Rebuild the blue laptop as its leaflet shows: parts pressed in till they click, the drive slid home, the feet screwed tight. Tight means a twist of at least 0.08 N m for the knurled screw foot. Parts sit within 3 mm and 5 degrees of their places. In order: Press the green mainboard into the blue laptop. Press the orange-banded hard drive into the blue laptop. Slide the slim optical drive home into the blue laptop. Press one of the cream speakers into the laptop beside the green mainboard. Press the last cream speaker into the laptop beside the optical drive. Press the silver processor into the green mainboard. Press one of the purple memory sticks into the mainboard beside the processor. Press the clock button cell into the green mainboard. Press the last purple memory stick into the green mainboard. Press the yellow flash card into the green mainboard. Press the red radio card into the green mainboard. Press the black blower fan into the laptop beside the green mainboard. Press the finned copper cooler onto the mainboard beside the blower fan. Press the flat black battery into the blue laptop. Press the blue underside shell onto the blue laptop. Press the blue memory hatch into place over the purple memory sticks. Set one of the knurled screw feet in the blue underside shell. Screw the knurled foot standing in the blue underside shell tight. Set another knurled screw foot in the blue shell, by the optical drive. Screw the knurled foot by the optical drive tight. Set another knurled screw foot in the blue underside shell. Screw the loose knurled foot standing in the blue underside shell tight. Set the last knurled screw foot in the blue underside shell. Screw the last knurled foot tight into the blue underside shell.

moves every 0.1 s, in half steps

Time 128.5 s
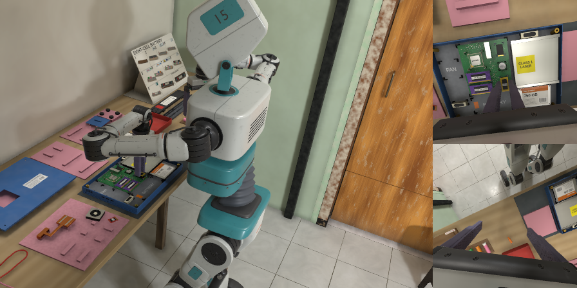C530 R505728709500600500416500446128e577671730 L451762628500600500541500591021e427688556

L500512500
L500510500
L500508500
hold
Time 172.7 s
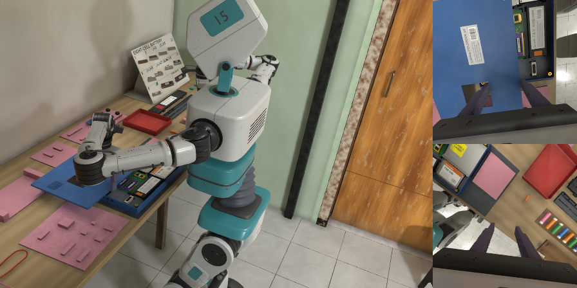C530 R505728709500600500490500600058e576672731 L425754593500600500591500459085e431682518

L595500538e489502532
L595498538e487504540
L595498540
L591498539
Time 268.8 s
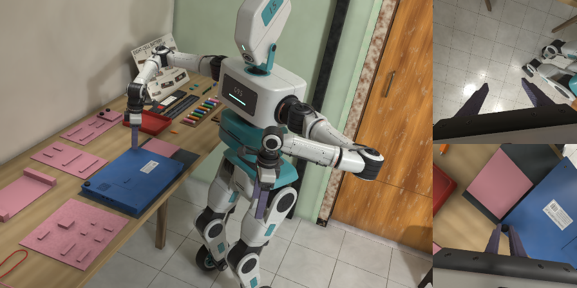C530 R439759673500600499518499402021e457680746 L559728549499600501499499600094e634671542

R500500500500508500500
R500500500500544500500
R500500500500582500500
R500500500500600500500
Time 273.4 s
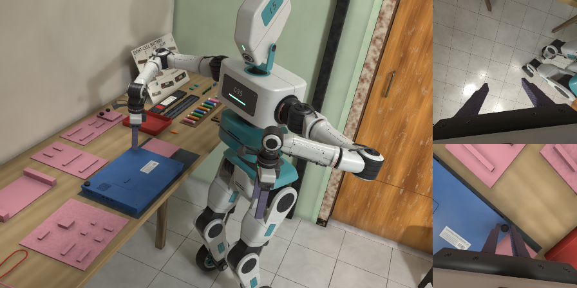C530 R439759673500600500475500597029e457683746 L559728549499600501499499600094e634671542

R500500500500418500500
R500500500500452500500
R500500500500484500500
hold
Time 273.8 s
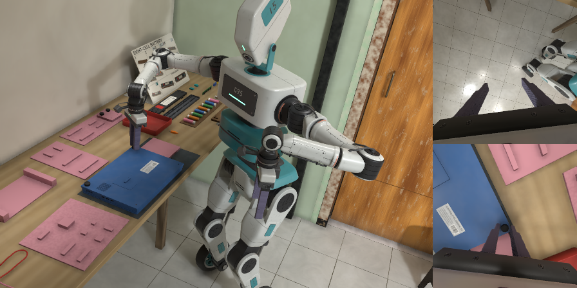C530 R439759674500600500448500585029e457683746 L559728549499600501499499600094e634671542

hold
R500500500500500500481
hold
hold
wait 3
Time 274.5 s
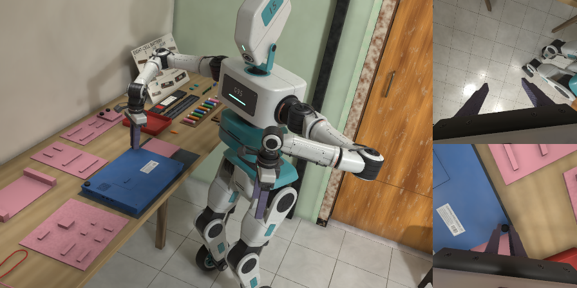C530 R439759673500600500448500585021e457683746 L559728549499600501499499600094e634671542

R500500500500508500500
R500500500500544500500e499494502
R500500500500584500500
R498500499500604500500
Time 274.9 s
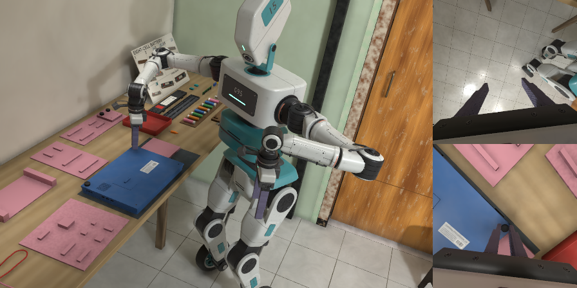C530 R439759673500600500487500599022e457682746 L559728549499600501499499600094e634671542

R500500500500608500500
R500500500500608500500
R500500500500606500500
R500500500500606500500
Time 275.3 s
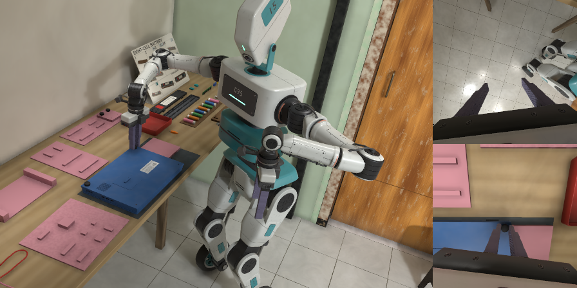C530 R439759673500600500562500578022e458684746 L559728549499600501499499600094e634671542

R500500500500608500500e499494502
R500500500500608500500
R500500500500600500500
R500500500500562500500
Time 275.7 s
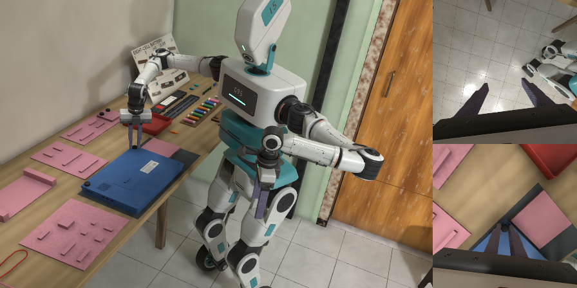C530 R439759673499600500599501516021e457683746 L559728549499600501499499600094e634671542

R500500500500522500500
hold
hold
R500500500500502500515
R500500500500502500508
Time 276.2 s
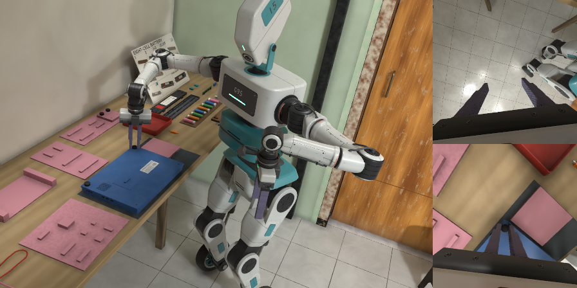C530 R439759673500600500599500512022e457683746 L559728549499600501499499600094e634671542

hold
hold
hold
hold
R500492500
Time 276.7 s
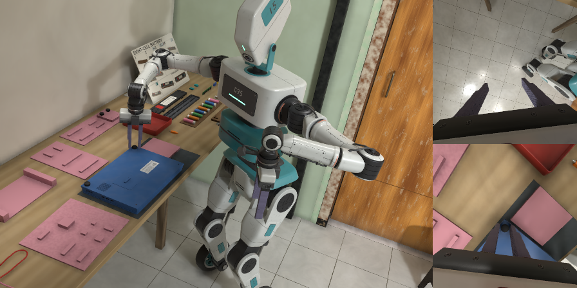C530 R439759673500600500599500512029e457683746 L559728549499600501499499600094e634671542

R499478502
R492468512500488500503
R479466530501470498500
R465474551501452498500
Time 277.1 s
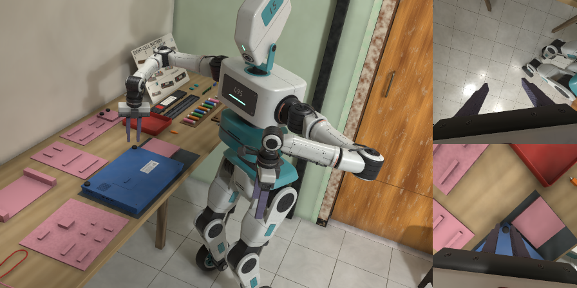C530 R436753678500600500596500527032e459681748 L559728549499600501499499600094e634671542

R453486566498436499500
R448496577500424500500
R447500581500420500500
R444500582500418500500
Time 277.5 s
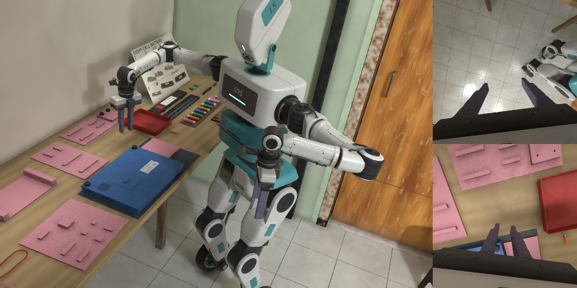C530 R425752695501600500567500574032e464678757 L559728549499600501499499600094e634671542

R444500582499418502500
R442500582499418502500
R444500582501418502500
R444500582501418502500
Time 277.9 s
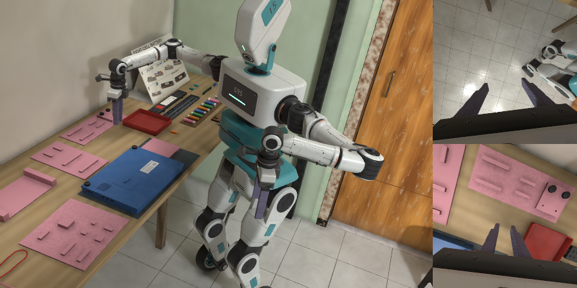C530 R412752713500600500511500599032e469675762 L559728549499600501499499600094e634671542

R444500582500418500500
R442500582500418500500
R442502582501418502500
R445502580501420502500
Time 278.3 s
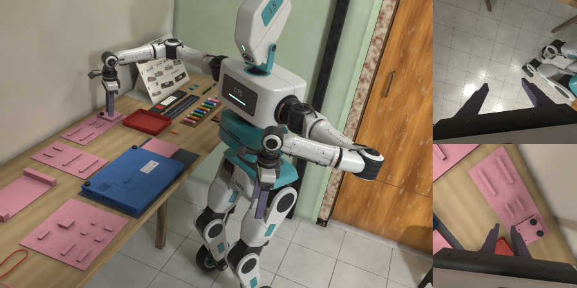C530 R400752731500600500452501588032e468676761 L559728549499600501499499600094e634671542

R448500577501424502500
R452500568499430502500
R458504561501438502500
R466512547502450501500
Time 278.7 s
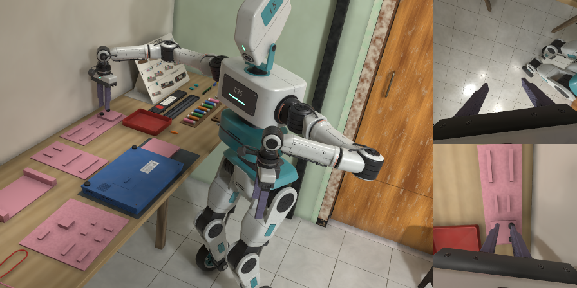C530 R390752746500600499416501554032e465678757 L559728549499600501499499600094e634671542

R475524532502464501500e480506474
R485530519501478502500
R493526511
R499518502
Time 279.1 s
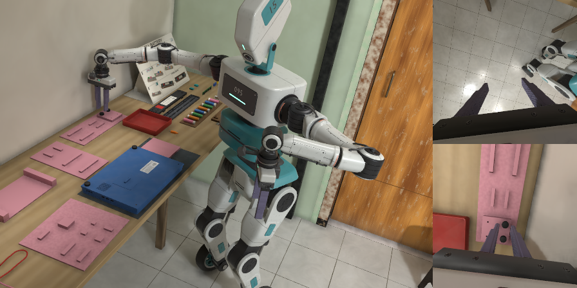C530 R388758750500600500409500542032e462679753 L559728549499600501499499600094e634670542

hold
hold
hold
hold
hold
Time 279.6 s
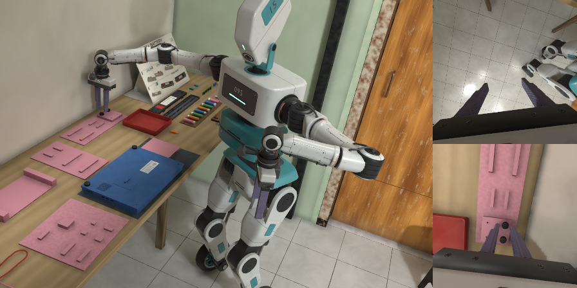C530 R388758750500600500410500543032e462679753 L559728549499600501499499600094e634670542

R498506499501498498500
R496512499
R499518498
R501520498
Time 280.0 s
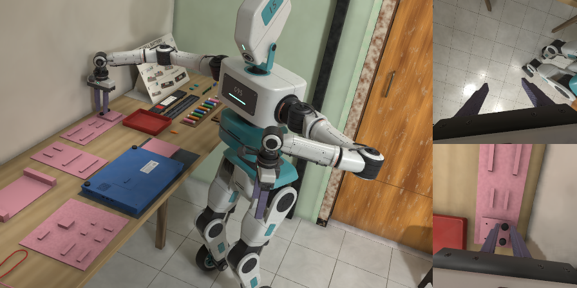C530 R387761749501600500409501542032e461681752 L559728549499600501499499600094e634670542

R500516500
R500512500
R500508500
R500504500500500500478
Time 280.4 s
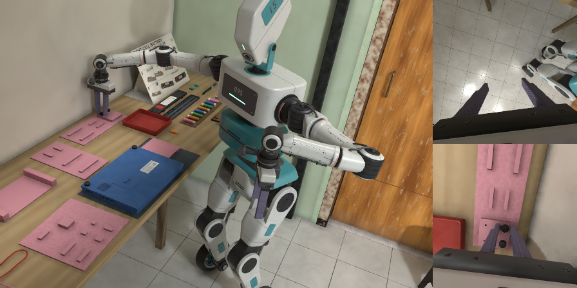C530 R387764749500600500409500542032e461682751 L559728549499600501499499600094e634670542

hold
hold
hold
hold
hold
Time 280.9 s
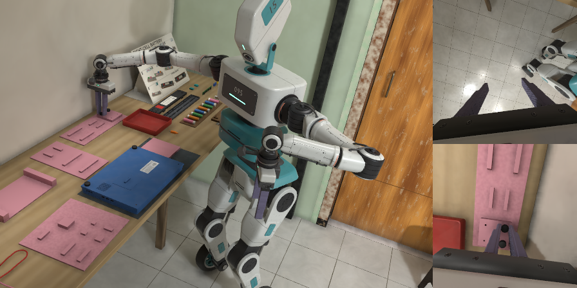C530 R387764749500600500409500542021e461682751 L559728549499600501499499600094e634670542

R500496500
R500482500
R501466498500498500500
R505448489500492500500
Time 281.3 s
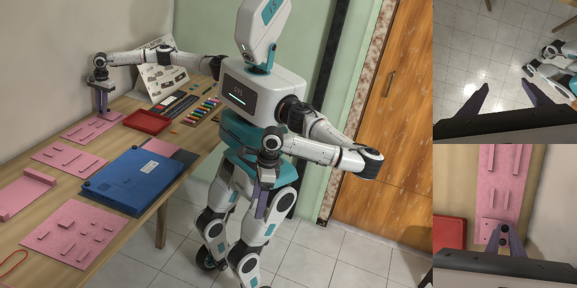C530 R387760749500600500409500541021e461680752 L559728549499600501499499600094e634670542

R513440468500484500500
R526456435500468500500
R537480402500452500500
R546496386499442498500
